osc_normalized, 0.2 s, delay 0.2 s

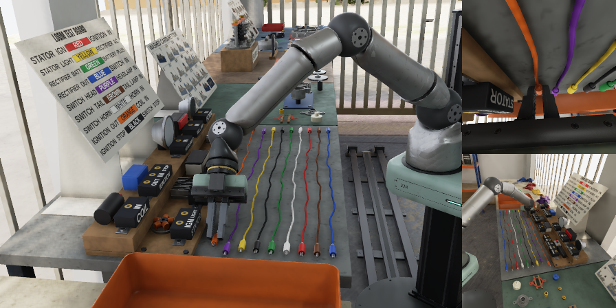R 754 -90 17, 57 47 -67, -64 77 0, 10. Base. Camera 1241 560 527, -59 -71 -39, -75 65 -5

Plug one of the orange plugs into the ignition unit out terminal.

[-0.017, -0.020, 0.128, -0.086, 0.096, 0.070, 1.00, 0.000, 0.000, 0.000]
